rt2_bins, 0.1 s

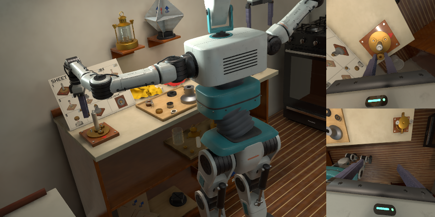R 311 -402 1218, 0 0 -100, 0 -100 0, 128. L 372 607 984, 0 0 -100, -96 28 0, 28. Base. Camera -1112 752 1648, 84 -31 -44, -40 -90 -13

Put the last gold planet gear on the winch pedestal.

0 128 128 128 128 128 128 0 128 128 114 128 128 128 255 128 128 128
